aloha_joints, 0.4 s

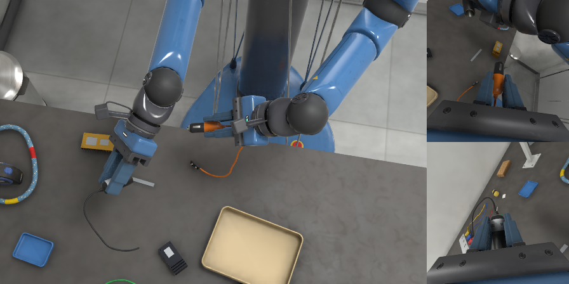R joints 5 -17 112 146 40 74, 498 -330 211, 77 -42 -48, -64 -58 -50, 27. L joints -31 -1 104 -134 79 -41, 361 -138 224, -8 -78 -62, -94 -14 30, 22. Torso joints 845. Base. Camera 789 -101 1240, -36 -3 -93, -9 100 0
[-0.540, -0.019, 1.821, -2.334, 1.387, -0.722, 0.23, 0.082, -0.301, 1.947, 2.556, 0.704, 1.293, 0.29, 0.845, 0.000, 0.000, 0.000]

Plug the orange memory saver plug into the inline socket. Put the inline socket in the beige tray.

[-0.415, 0.017, 1.951, -2.279, 1.548, -0.394, 0.00, -0.034, -0.349, 2.092, 2.590, 0.680, 1.502, 0.00, 0.845, 0.000, 0.000, 0.000]
